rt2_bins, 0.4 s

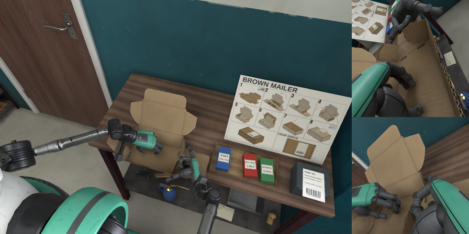R 426 -219 830, 4 96 -27, 100 -4 0, 96, tips 13 -31 114, 19 33 75, 4 150 105, -10 40 66, -21 39 60. L 461 -98 799, 18 4 -98, -30 95 -2, 39, tips 18 -22 124, 23 -73 125, 7 -77 126, -10 -40 66, -21 -40 59. Base. Camera -8 -387 1737, 58 21 -79, 33 -95 -1

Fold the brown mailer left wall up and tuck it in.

0 141 133 122 117 140 147 0 128 128 128 128 130 124 129 131 125 128 128 128 128 128 128 128 128 128 128 128 128 127 126 131 128 128 125 128 128 128 128 128 128 128 128 128 128 128 128 128
